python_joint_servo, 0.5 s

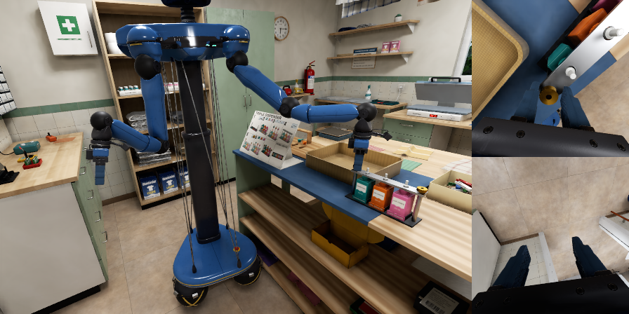R joints 46 -3 134 0 -112 34, 327 -471 181, 22 -23 -95, 96 20 18, 69. L joints 30 49 48 0 -97 -168, 614 525 143, 0 0 -100, 67 -74 0, 36. Torso joints 796. Base. Camera 1263 -246 555, -88 32 -36, 36 93 -5
right.servo_j([0.804, -0.053, 2.332, -0.002, -1.952, 0.588])
right.gripper.move(0.069)
left.servo_j([0.525, 0.851, 0.839, -0.001, -1.690, -2.926])
left.gripper.move(0.036)
torso.move(0.796)
base.move(0.000, 0.000, 0.000)

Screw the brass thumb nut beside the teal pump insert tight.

right.servo_j([0.803, -0.053, 2.332, -0.002, -1.952, 0.589])
left.servo_j([0.526, 0.850, 0.842, 0.000, -1.694, -2.116])
